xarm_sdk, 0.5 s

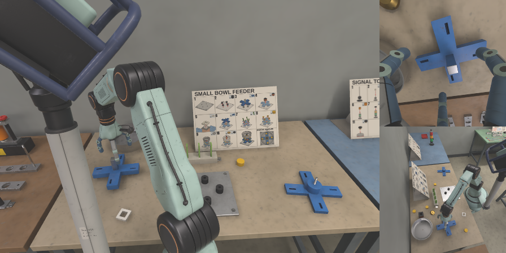R 396 307 117, 0 1 -100, -75 66 0, 124, tips 0 -70 147, 61 35 147, -60 34 147. Base. Camera -371 -20 718, 84 0 -54, -3 -100 -5
arm.set_servo_cartesian([396.4, 307.5, 116.5, 179.8, 0.5, -131.0])
arm.set_gripper_position(741)
arm.move_thumb(0.0, -69.8, 146.8)
arm.move_index(61.2, 35.0, 146.7)
arm.move_middle(-60.5, 34.4, 146.8)
base.move(0.0, 0.0, 0.0)

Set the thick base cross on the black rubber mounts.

arm.set_servo_cartesian([396.7, 306.8, 61.1, 179.6, 0.5, -130.9])
arm.set_gripper_position(744)
arm.move_thumb(0.0, -69.6, 146.6)
arm.move_index(61.1, 35.3, 146.9)
arm.move_middle(-60.8, 34.5, 146.7)
